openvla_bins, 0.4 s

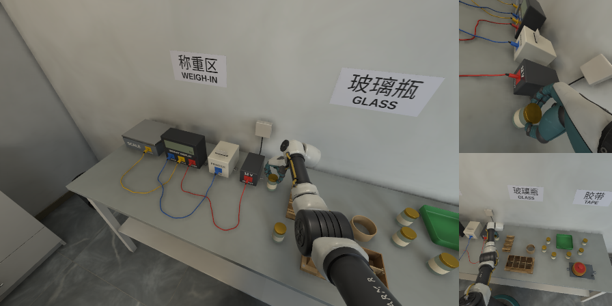R 199 110 844, 0 76 65, -61 -51 61, 37, tips 15 20 124, 24 73 125, 6 72 125, -10 40 64, -21 39 57. Base. Camera 705, 0 -76 -65

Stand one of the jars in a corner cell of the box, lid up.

130 87 86 128 132 132 59 127 129 128 128 126 128 128 126 128 128 128 125 128 129 127 128 128 128
